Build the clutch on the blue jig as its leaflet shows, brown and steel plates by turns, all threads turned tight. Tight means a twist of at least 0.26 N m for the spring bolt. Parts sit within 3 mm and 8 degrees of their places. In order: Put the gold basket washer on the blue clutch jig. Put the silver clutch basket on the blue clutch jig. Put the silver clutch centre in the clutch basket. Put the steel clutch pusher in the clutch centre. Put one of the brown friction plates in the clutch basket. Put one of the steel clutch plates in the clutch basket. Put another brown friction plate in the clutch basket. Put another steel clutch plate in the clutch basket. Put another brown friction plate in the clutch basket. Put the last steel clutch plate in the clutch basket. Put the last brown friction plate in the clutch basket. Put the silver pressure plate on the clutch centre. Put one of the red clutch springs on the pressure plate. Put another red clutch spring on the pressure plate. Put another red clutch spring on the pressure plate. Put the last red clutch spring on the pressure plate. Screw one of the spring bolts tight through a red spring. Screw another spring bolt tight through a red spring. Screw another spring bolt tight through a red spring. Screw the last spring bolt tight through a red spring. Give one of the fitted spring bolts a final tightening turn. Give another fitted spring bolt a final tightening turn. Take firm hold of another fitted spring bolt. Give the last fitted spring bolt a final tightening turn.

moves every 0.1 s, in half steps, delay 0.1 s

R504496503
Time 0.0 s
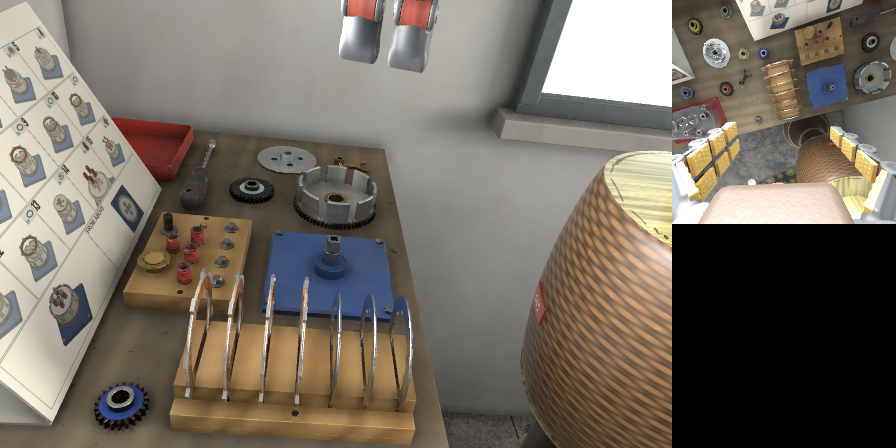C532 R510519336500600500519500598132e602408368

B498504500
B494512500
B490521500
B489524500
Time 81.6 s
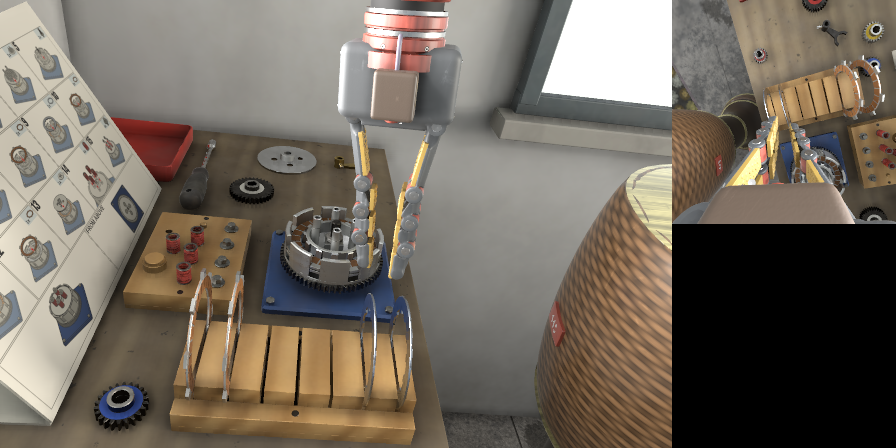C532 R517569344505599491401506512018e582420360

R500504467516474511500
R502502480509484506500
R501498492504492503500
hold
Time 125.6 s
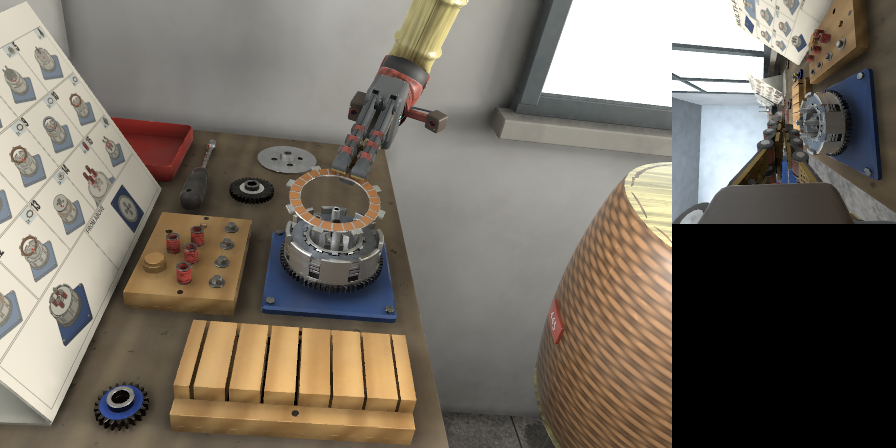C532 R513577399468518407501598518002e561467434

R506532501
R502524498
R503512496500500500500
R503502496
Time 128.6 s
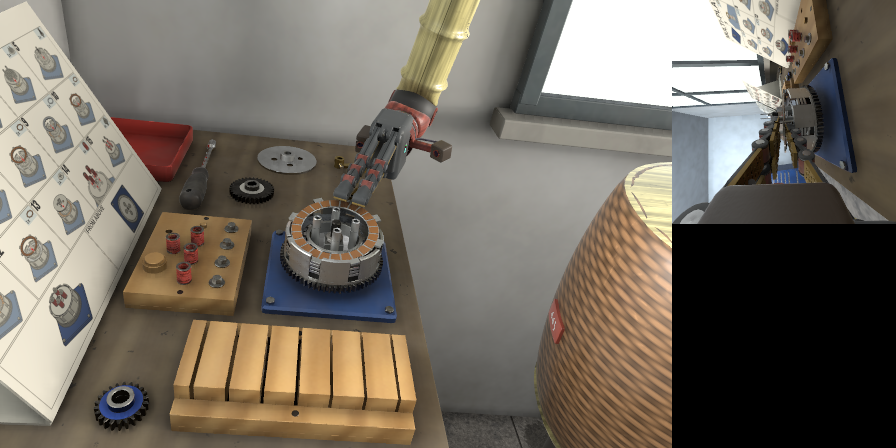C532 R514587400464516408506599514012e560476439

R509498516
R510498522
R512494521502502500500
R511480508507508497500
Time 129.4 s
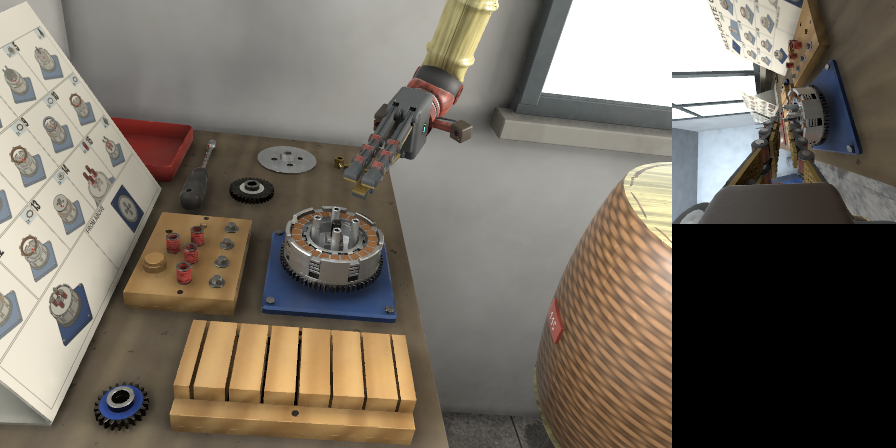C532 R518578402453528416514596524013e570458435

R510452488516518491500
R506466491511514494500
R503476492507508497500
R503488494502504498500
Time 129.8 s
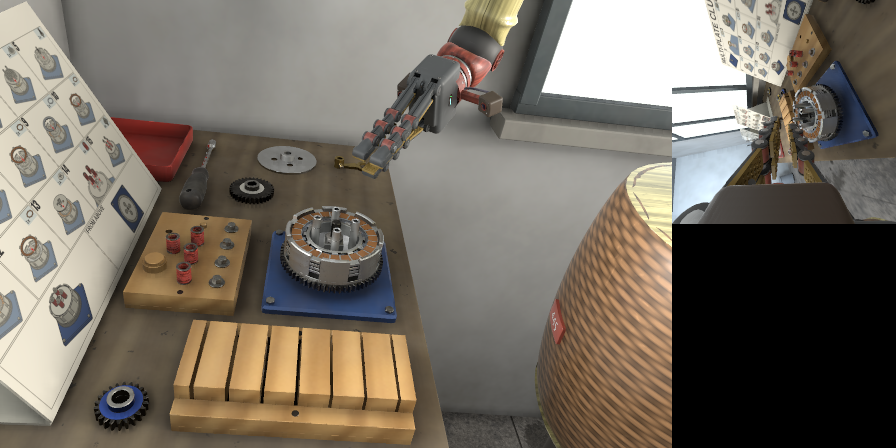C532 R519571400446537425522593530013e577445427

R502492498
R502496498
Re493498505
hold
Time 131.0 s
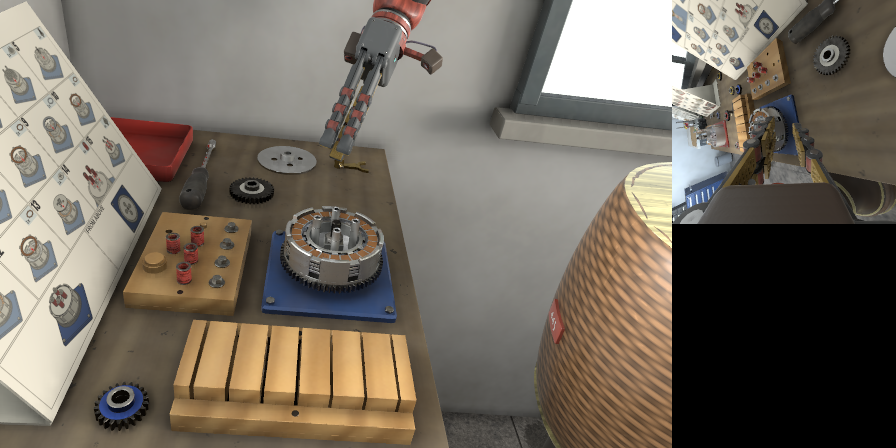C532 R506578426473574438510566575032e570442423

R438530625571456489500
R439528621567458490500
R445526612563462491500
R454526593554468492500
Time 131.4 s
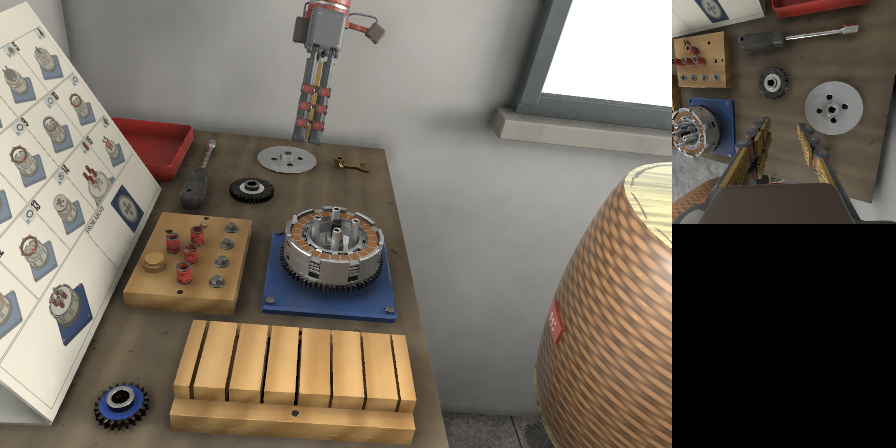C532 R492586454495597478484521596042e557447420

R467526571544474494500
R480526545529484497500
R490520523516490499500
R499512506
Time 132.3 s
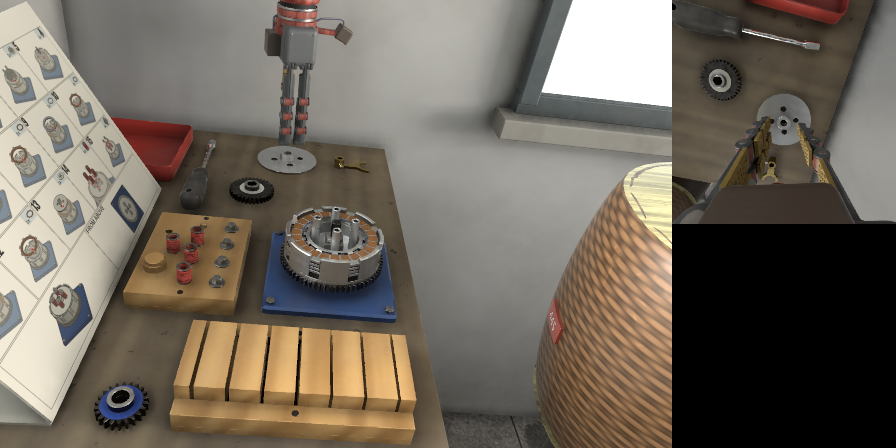C532 R487592466500600500471500596042e551453419

R503504496
R505510497
R507514497
R504514499502502500500
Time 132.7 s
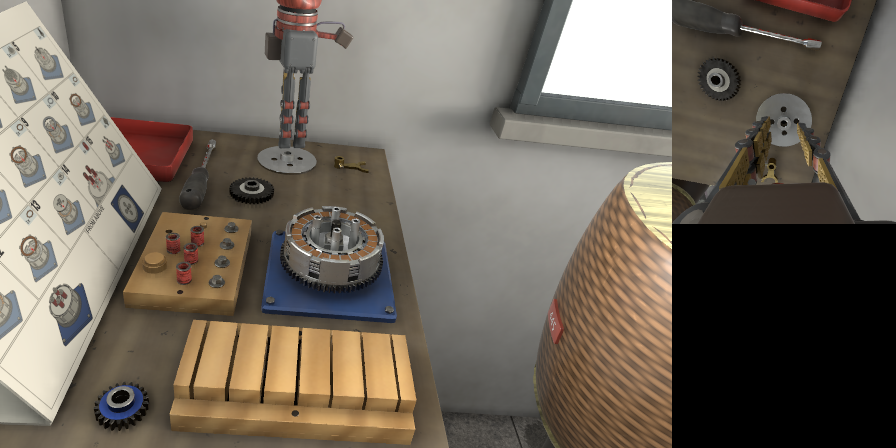C532 R487594465500600500471500596042e551454419

R502514498
R503514496
R502514498
R502514498
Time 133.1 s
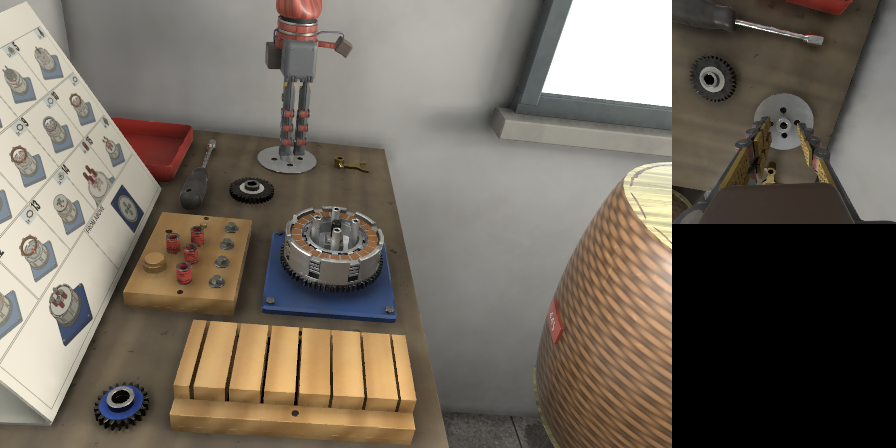C532 R488598465500600500472500596042e550456420

R500512498
R500510498
hold
R502500498
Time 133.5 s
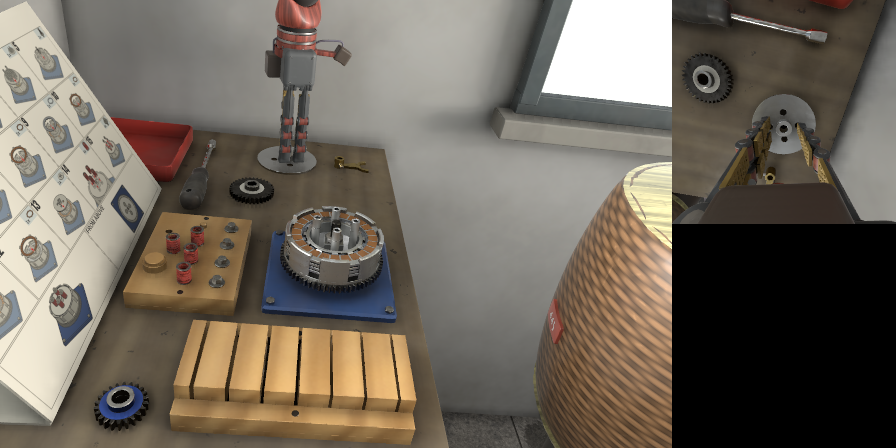C532 R487601465500600500472500596042e549458420

hold
R503496496500500500470
hold
R500496498
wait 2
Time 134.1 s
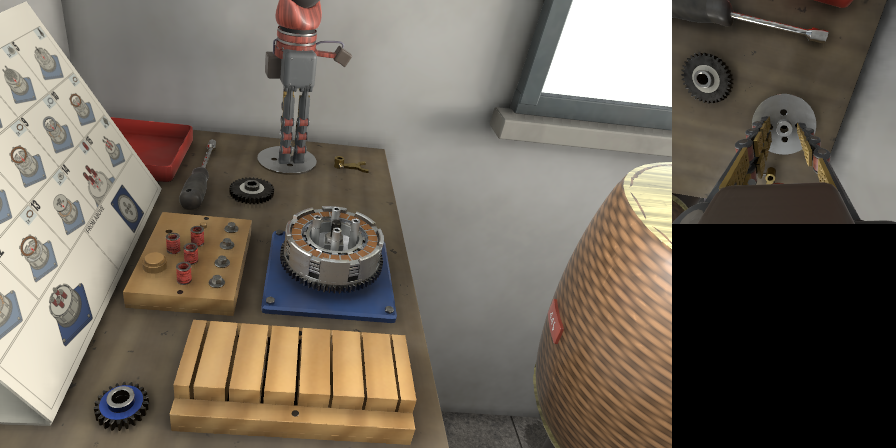C532 R488601465500600500472500596042e549458420

hold
hold
hold
hold
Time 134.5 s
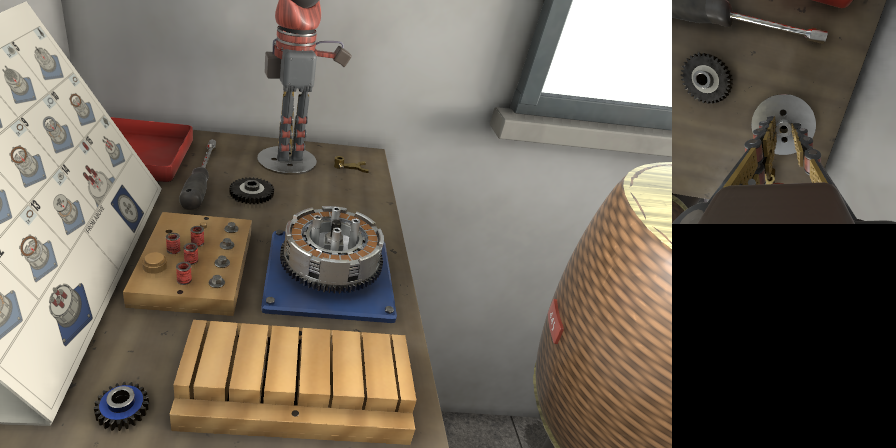C532 R487601466500600500472500596025e549458420

hold
hold
hold
hold
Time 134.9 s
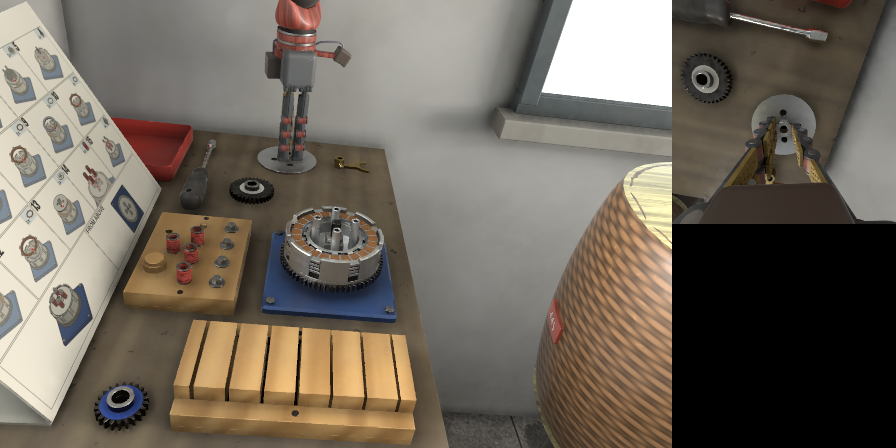C532 R487601465500600500472500596024e549458420

hold
R502482498
R503464496
R504444487
R510434469500502500500
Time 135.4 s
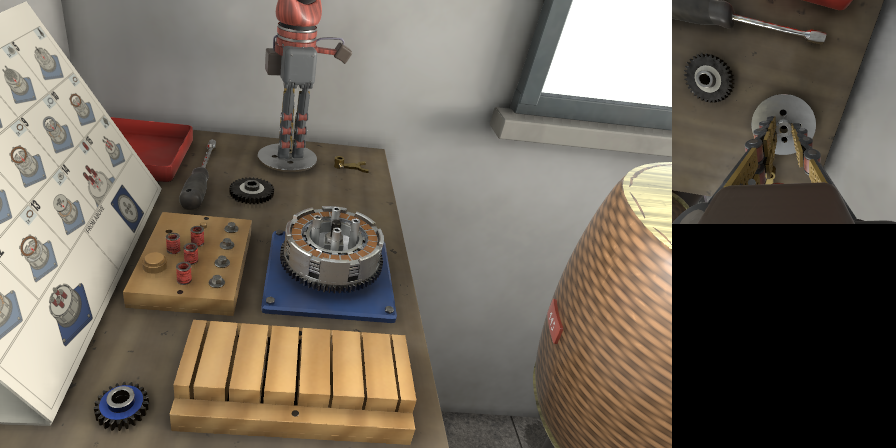C532 R488599465500600500472500596024e550456420

R519436432500506500500
R527442397500510500500
R534452372498512498500
R537456366498512498500
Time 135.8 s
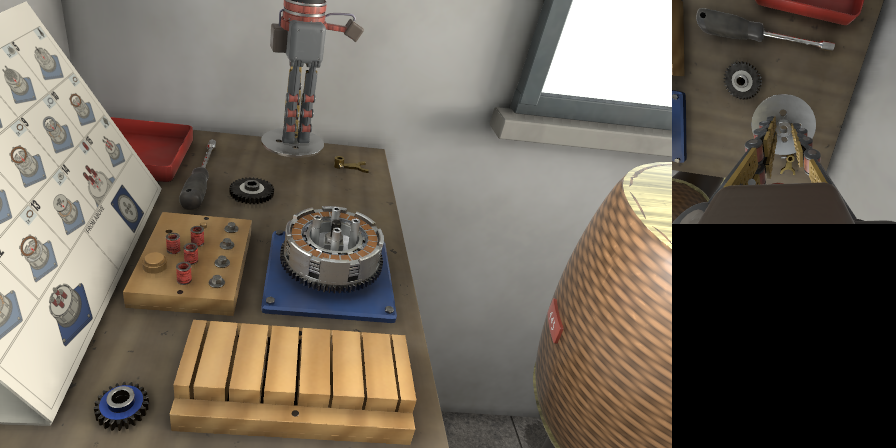C532 R491587453499600501475499597024e555444410

R537460364498512498500
R537462364498512500500
R537466364498514500500
R537476364498514500500
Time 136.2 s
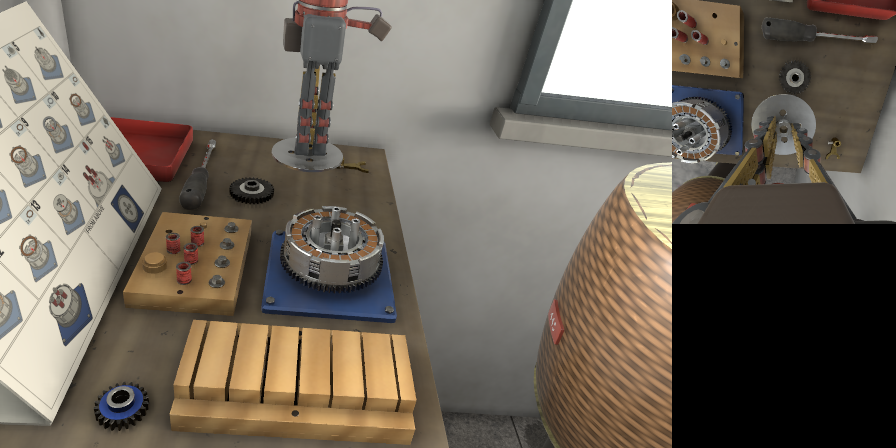C532 R498579426500600501484498599024e563431394

R536486368498512500500
R535494376496512499500
R530496394496510499500
R524496415496508499500
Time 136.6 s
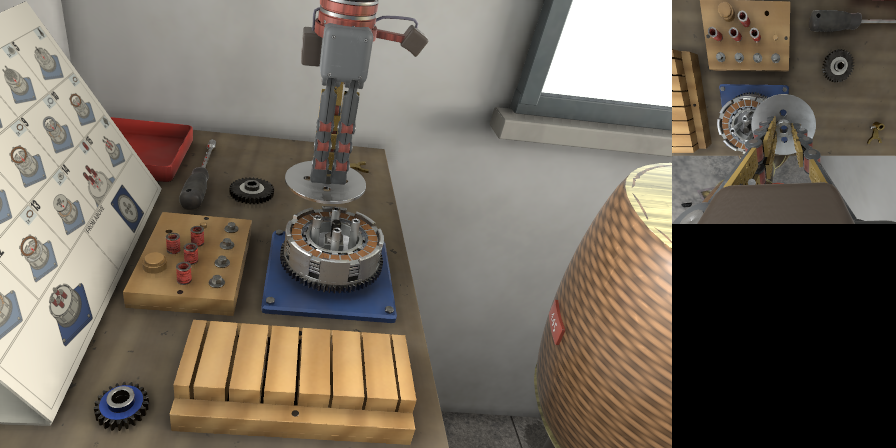C532 R505576399500600502493498600024e569424381

R517496442498506500500
R510498465
R505498485
hold
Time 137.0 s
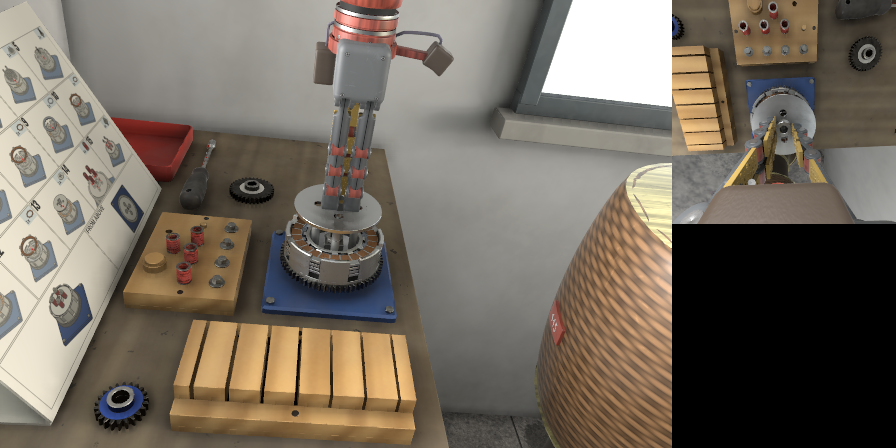C532 R508575386500600501498499600024e572422374

hold
hold
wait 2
R502496502
Re483500505
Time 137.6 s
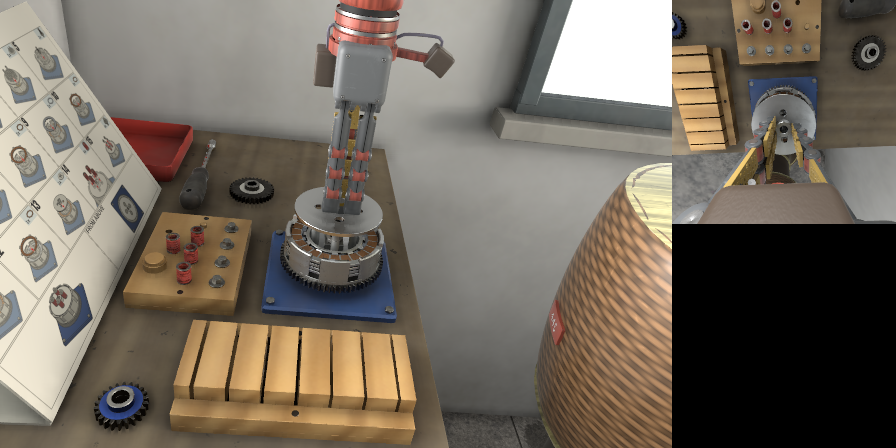C532 R509576385500600501498499600024e572422374

R503496505
hold
hold
R502504500500502500500
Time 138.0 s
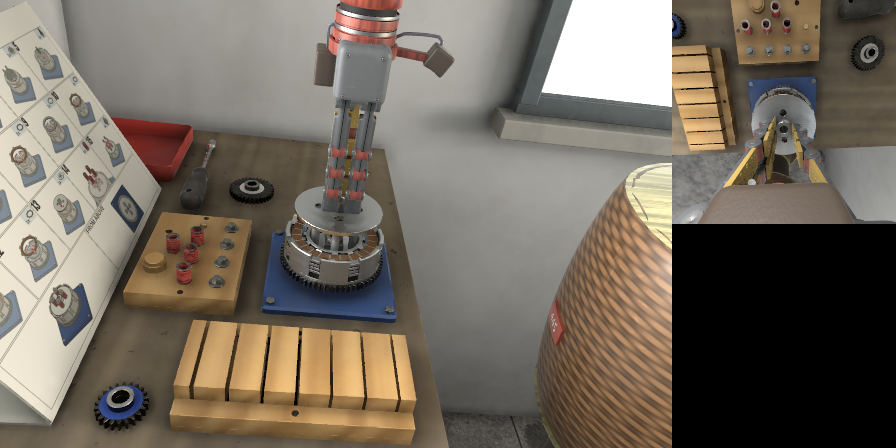C532 R509575385500600500498500600024e571422374

R500512500
R502516500498502500500
R502512502
R502508502
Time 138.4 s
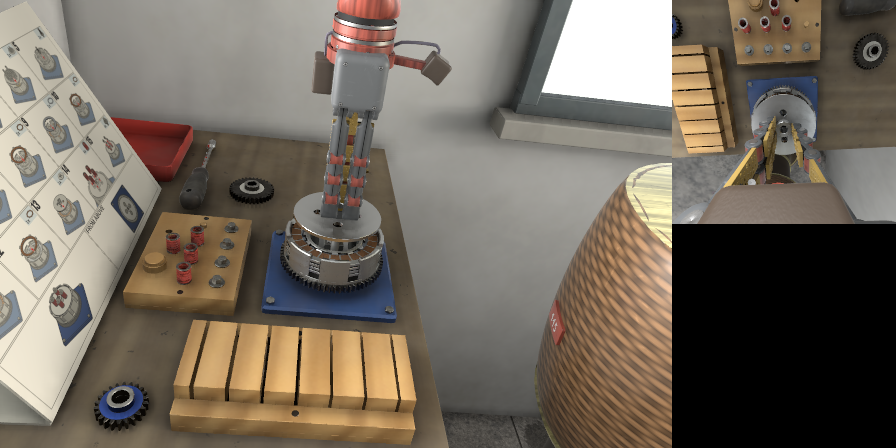C532 R508578385500600500499500600024e569423375

R502506502
R502502500
hold
hold
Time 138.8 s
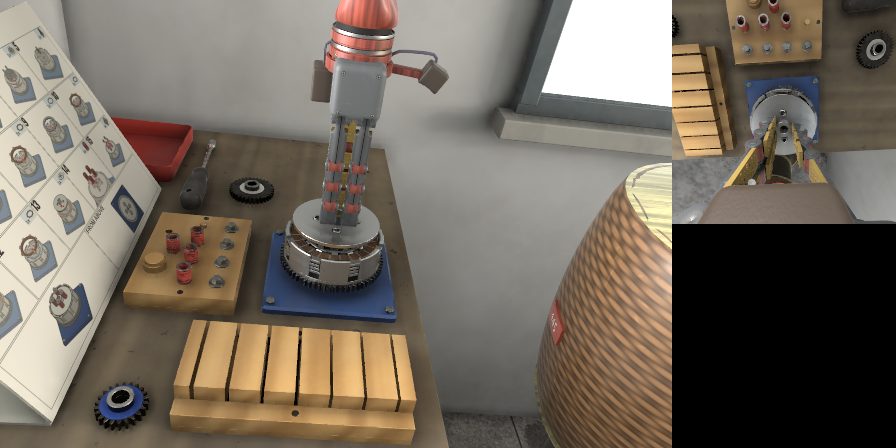C532 R508580385500600500499500600024e568424375

hold
R504498503
R504500503500500500512
hold
R502498500
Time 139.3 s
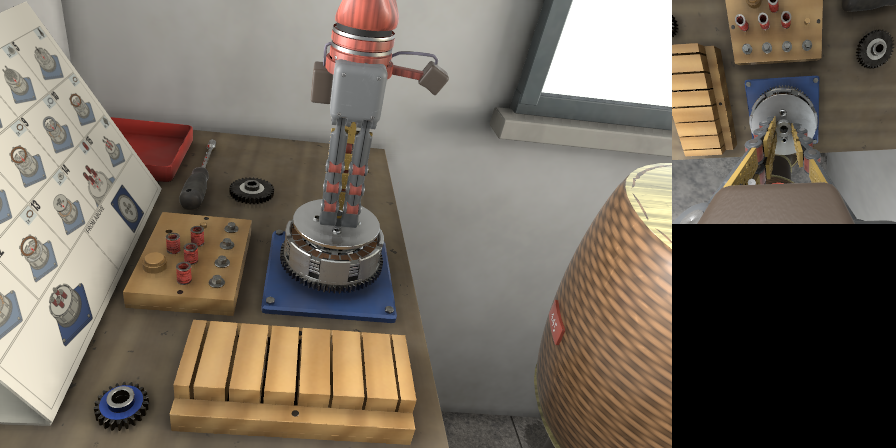C532 R509581385500600500499500600024e568424375

hold
hold
hold
hold
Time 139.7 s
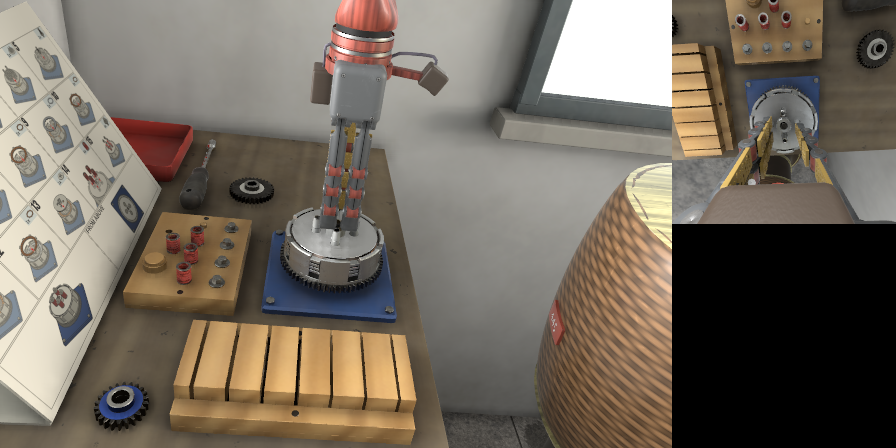C532 R508580385500600500499500600036e568424375

hold
R502488502
R498480500500496500492
R479478492500476500500
R454486483500450500500
R428494472500424500500
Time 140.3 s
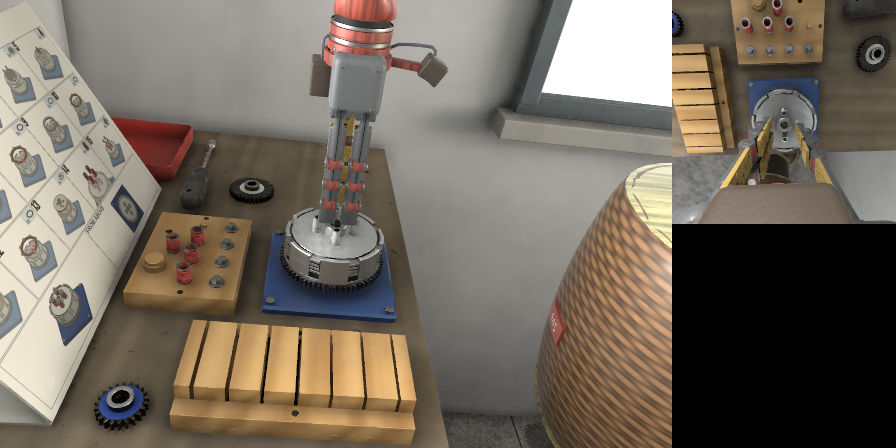C532 R506577384500600500488500599036e567424374

R409498465500406500500
R401500462500396502500
R401504463500394502500
R409516465500398502500
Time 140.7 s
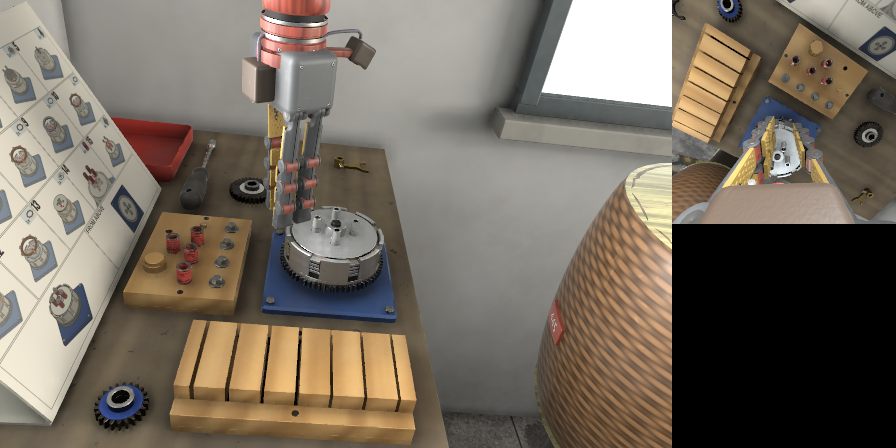C532 R489578378501600500436500577028e559429371

R414526468498406502500
R428530472498420502500
R443528479500436502500
R462518485499456504500
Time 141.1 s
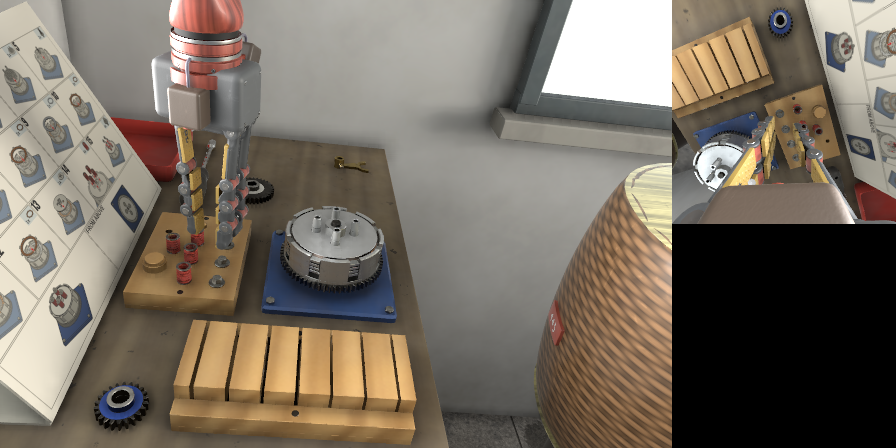C532 R471583371501600500402501521028e546439368

R479510492499472504500
R490500498
R500498500500496502500
hold
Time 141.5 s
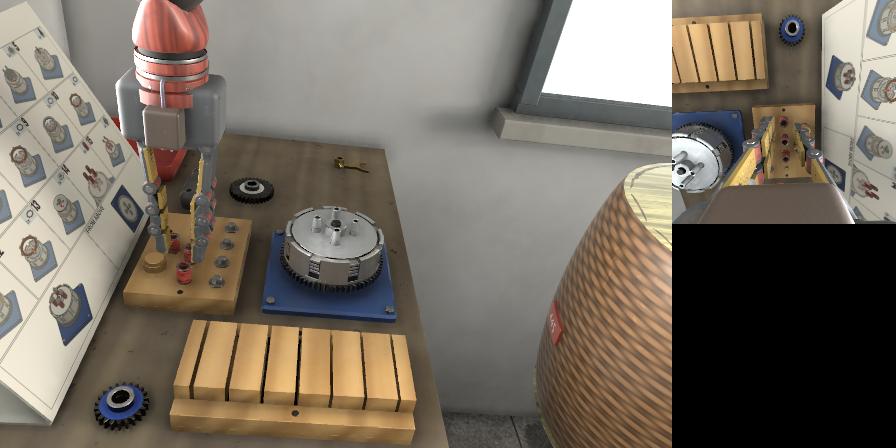C532 R465586369500600500400500498028e542444367

hold
R502504502
R502508502
R504512503
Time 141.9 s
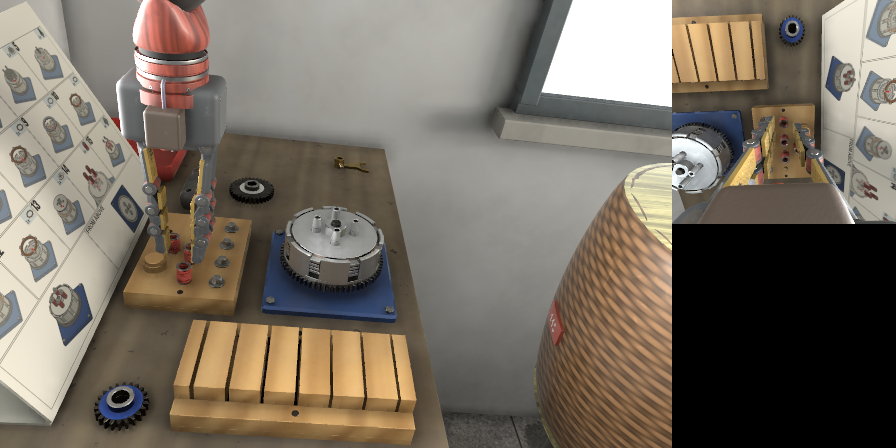C532 R465587368500600500400500497028e542444367

R502510502
R504512503
R502512502
R502512502
